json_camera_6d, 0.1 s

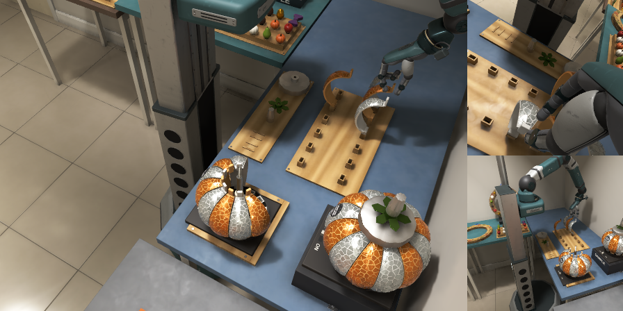R 426 -181 1113, 2 81 59, -82 -32 47, 7, tips 16 31 125, 15 62 125, 6 44 74. Base. Camera 978, 0 -61 -79
{"arm": {"position": [0.426, -0.181, 1.113], "rotation": [-0.567, 0.490, -0.662, -0.823, -0.321, 0.468], "gripper": 0.007, "thumb": [0.016, 0.031, 0.125], "index": [0.015, 0.062, 0.125], "middle": [0.006, 0.044, 0.074]}, "base": [0.000, 0.000, 0.000]}

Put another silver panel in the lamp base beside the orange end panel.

{"arm": {"position": [0.427, -0.174, 1.117], "rotation": [-0.567, 0.490, -0.662, -0.823, -0.321, 0.468], "gripper": 0.007, "thumb": [0.016, 0.031, 0.125], "index": [0.016, 0.062, 0.125], "middle": [0.006, 0.044, 0.074]}, "base": [0.000, 0.000, 0.000]}
